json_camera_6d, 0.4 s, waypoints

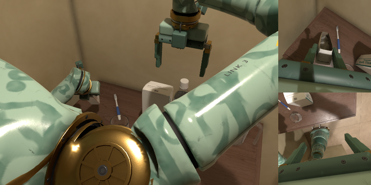R 110 -70 653, 2 78 63, 91 24 -33, 110. L -207 3 1024, -1 21 98, 100 2 0, 41. Camera 835, -2 -78 -63
{"right": {"position": [0.110, -0.070, 0.653], "rotation": [0.405, -0.581, 0.706, 0.914, 0.240, -0.327], "gripper": 0.110}, "left": {"position": [-0.207, 0.003, 1.024], "rotation": [0.017, -0.978, 0.206, 1.000, 0.018, 0.003], "gripper": 0.041}}

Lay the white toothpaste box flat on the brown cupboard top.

{"right": {"position": [0.110, -0.070, 0.653], "rotation": [0.405, -0.581, 0.706, 0.914, 0.240, -0.327], "gripper": 0.110}, "left": {"position": [-0.235, 0.050, 1.074], "rotation": [-0.074, -0.997, 0.025, 0.996, -0.072, 0.060], "gripper": 0.031}}
